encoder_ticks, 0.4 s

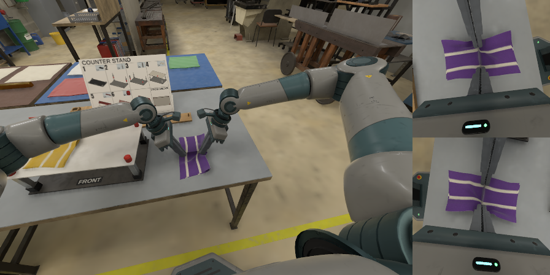R joints 95 47 -111 115 -88 51 -17, 556 -151 18, 6 37 -93, 99 -15 0, 2. L joints 82 20 -93 98 -90 65 -22, 570 -64 18, -5 -38 -93, -99 15 0, 2. Torso joints 649. Base. Camera 133 -27 556, 66 -22 -72, -31 -95 0
3131,2581,786,3352,1050,2634,1860,2,2986,2276,995,3162,1026,2787,1793,2,649,0,0,2048

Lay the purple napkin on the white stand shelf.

3162,2581,806,3366,1079,2663,1871,0,3014,2290,1012,3183,1052,2810,1801,0,650,0,0,2048
